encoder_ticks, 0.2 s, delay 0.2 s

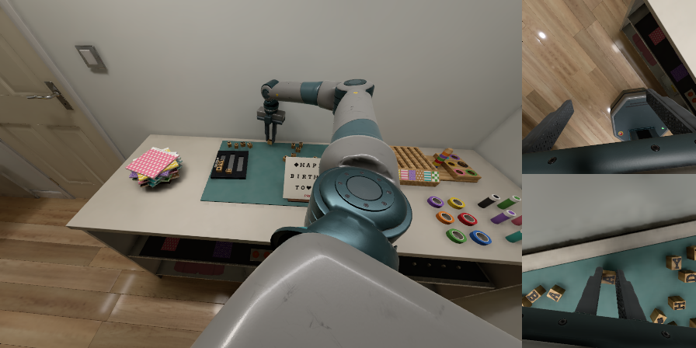R joints 87 80 -98 75 -92 78 -105, 507 -741 50, 1 -7 -100, -98 -19 0, 23. L joints 106 42 -91 104 -76 97 -117, 579 218 263, 0 0 -100, 0 -100 0, 128. Torso joints 665. Base. Head -55 46. Camera 101 -69 591, 40 -57 -72, -82 -57 0
3041,2963,933,2903,1002,2936,850,23,3258,2527,1015,3237,1187,3149,719,128,665,0,0,2048,1422,2569

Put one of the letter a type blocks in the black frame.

3063,2958,960,3043,978,2990,919,17,3258,2528,1015,3236,1186,3148,718,128,665,0,0,2048,1422,2569
